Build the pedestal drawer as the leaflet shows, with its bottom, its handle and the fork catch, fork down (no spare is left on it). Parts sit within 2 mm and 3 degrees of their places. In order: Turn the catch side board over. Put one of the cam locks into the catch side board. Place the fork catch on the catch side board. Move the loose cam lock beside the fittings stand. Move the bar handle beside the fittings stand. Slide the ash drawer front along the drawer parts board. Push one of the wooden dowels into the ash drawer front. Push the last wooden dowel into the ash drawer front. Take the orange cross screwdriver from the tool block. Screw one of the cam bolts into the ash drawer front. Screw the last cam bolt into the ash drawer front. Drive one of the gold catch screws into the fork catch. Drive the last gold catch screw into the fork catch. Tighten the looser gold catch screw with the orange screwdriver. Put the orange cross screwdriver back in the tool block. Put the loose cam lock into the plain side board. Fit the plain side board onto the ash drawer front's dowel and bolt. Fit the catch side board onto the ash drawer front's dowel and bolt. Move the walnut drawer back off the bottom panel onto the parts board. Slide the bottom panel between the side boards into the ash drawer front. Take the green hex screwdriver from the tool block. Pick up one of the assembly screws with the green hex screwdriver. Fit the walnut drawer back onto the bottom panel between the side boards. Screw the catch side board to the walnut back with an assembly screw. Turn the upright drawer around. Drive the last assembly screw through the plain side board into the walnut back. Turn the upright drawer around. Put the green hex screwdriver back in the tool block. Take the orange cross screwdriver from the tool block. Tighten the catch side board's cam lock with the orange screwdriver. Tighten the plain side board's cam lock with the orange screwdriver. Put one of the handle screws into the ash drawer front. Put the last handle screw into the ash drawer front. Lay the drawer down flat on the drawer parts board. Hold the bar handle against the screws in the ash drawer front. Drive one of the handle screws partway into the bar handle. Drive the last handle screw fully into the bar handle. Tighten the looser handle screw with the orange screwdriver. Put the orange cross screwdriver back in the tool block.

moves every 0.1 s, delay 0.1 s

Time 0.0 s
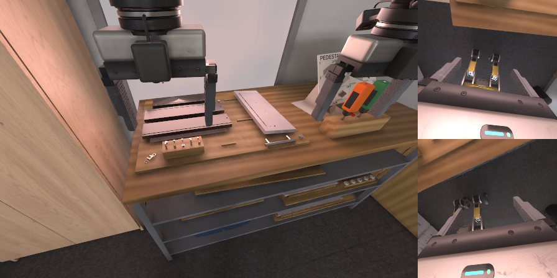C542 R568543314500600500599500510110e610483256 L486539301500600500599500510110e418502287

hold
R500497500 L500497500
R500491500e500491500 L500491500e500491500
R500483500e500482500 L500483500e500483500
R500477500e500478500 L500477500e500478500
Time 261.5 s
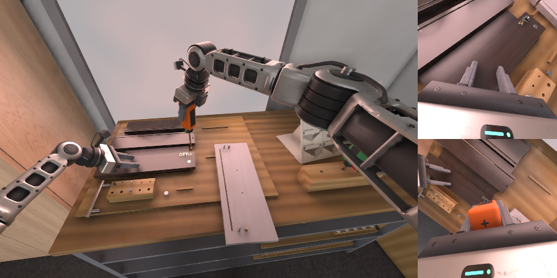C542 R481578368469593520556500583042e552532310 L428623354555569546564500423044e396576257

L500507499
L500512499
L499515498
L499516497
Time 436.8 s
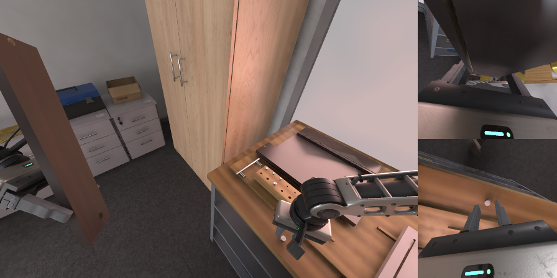C542 R556628288500600500409500541033e620541273 L437579289582555484516450415087e372534231

R500511499500500500500
R500507499
R500505500
hold
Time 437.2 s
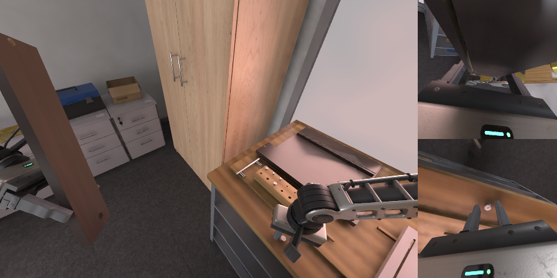C542 R556633288500600500409500541033e619544275 L437579289582555484516450415087e372534231

hold
R500499500500500500467
hold
R500500500
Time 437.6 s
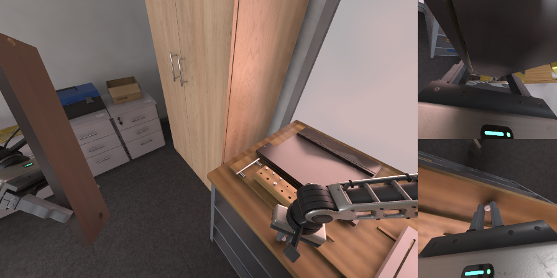C542 R556633288500600500409500541012e619544275 L437579289582555484516450415087e372534231

hold
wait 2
R500492500
R500483500
R500474502502498500500e504488495
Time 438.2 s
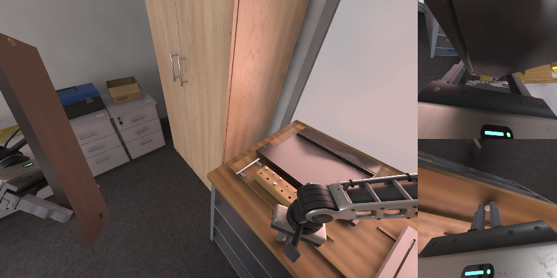C542 R556632288500600500409500541012e619543275 L437579289582555484516450415087e372534231

R499469506504496500500e506485494
R497474511506493501500
R496483516509489502500
R495488520511487502500
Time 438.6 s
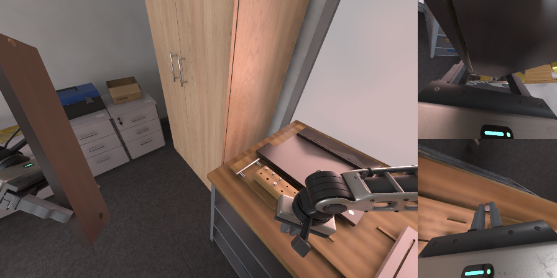C542 R556620291499600505406497535012e621538272 L437579289582554484516450415087e372534231

R495490521512487502500
R495490521513486502500
R494490521513486502500
R494490521513486502500
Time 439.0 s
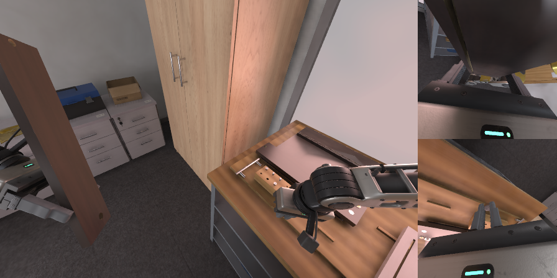C542 R553615300493597522401490514012e623537270 L437579289582554484516450415087e372534231

R494490521512486502500
R494490520512487502500
R494489520513487502500
R494489520513486502500
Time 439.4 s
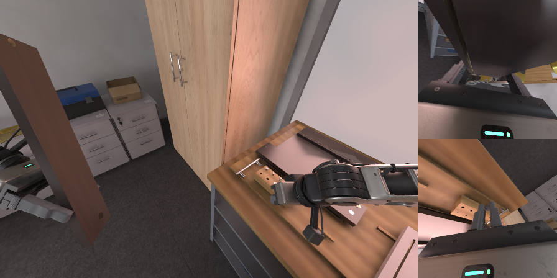C542 R551611309484591538401487491012e624536267 L437579289582555484516450415087e372534231

R494489520512486502500
R494489520512487502500
R493489520513487502500
R493489519513486502500
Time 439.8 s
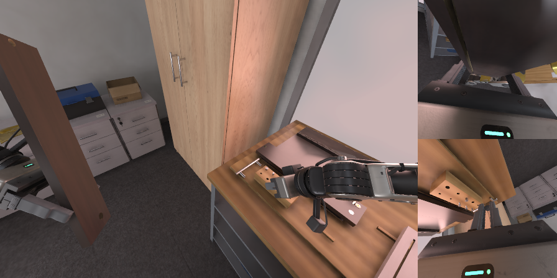C542 R548606318473582550406488468012e625536264 L437579289582555484516450415087e372534231

R494489519512486502500
R494489519512486503500
R493488518512486503500
R493488518512487502500
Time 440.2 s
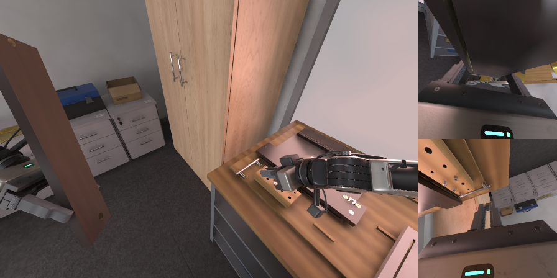C542 R545601326458571557416493447012e626535262 L437579289582555484516450415087e372534231

R493489518513487502500
R493489516513486502500
R492490512512486502500
R488491505512487502500
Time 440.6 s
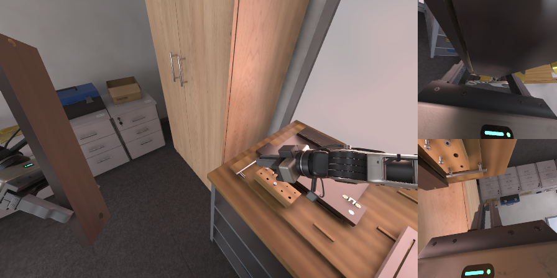C542 R542596334444558559429503430012e626535263 L437579289582555484516450415087e372534231

R484492497512487502500
R482493492512486502500
R482494489512486502500
R481495488512486502500
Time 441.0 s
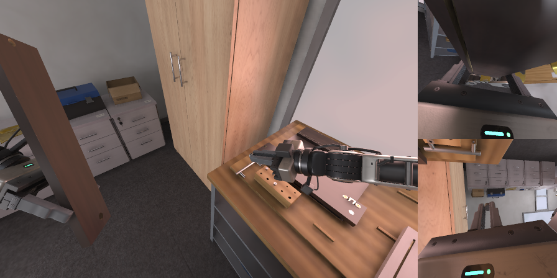C542 R535593334431546556445515418012e625537264 L437579289582555484516450415087e372534231

R481495487513486502500
R481494487513487502500
R481494487512487502500
R481494487512486502500
